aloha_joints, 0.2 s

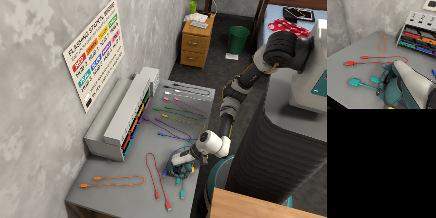R joints -17 18 106 -22 -63 102, 371 -400 796, 43 9 -90, 20 -98 0, 0, tips 18 37 106, 19 52 108, 7 44 67, -10 41 60, -22 40 54. Torso joints 388. Base. Camera 800 -282 1768, -60 -26 -76, -40 92 0
[-0.291, 0.313, 1.842, -0.377, -1.103, 1.783, 0.00, 0.018, 0.037, 0.106, 0.019, 0.052, 0.108, 0.007, 0.044, 0.067, -0.010, 0.041, 0.060, -0.022, 0.040, 0.054, 0.388, 0.000, 0.000, 0.000]

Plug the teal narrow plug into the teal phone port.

[-0.292, 0.315, 1.849, -0.372, -1.111, 1.780, 0.00, 0.019, 0.051, 0.098, 0.022, 0.039, 0.099, 0.007, 0.044, 0.066, -0.010, 0.042, 0.060, -0.021, 0.040, 0.054, 0.388, 0.000, 0.000, 0.000]
